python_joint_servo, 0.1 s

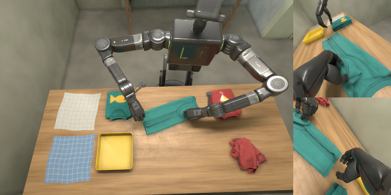R joints 85 80 -89 117 84 -46 1, 429 -302 103, 0 0 -100, 80 60 0, 35, tips 15 22 124, 21 72 125, 4 72 125, -12 72 122, -28 75 109. L joints 96 36 -115 107 115 -33 -22, 372 30 43, -25 -5 -97, -21 98 0, 20, tips 15 -23 124, 15 -72 125, 6 -44 74, -10 -40 66, -21 -39 59. Torso joints 268. Base. Camera 758 -221 1074, -42 -4 -91, -9 100 -1
right.servo_j([1.477, 1.400, -1.560, 2.050, 1.466, -0.810, 0.023])
right.gripper.move(0.035)
right.move_thumb(0.015, 0.022, 0.124)
right.move_index(0.021, 0.072, 0.125)
right.move_middle(0.004, 0.072, 0.125)
right.move_ring(-0.012, 0.072, 0.122)
right.move_little(-0.028, 0.075, 0.109)
left.servo_j([1.678, 0.632, -2.016, 1.860, 2.007, -0.584, -0.391])
left.gripper.move(0.020)
left.move_thumb(0.015, -0.023, 0.124)
left.move_index(0.015, -0.072, 0.125)
left.move_middle(0.006, -0.044, 0.074)
left.move_ring(-0.010, -0.040, 0.066)
left.move_little(-0.021, -0.039, 0.059)
torso.move(0.268)
base.move(0.000, 0.000, 0.000)

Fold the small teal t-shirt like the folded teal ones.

right.move_index(0.021, 0.073, 0.125)
right.move_ring(-0.013, 0.072, 0.122)
right.move_little(-0.028, 0.076, 0.109)
left.servo_j([1.662, 0.629, -2.018, 1.853, 1.998, -0.577, -0.397])
left.gripper.move(0.018)
left.move_index(0.015, -0.071, 0.125)
left.move_middle(0.006, -0.043, 0.074)
left.move_ring(-0.010, -0.040, 0.067)
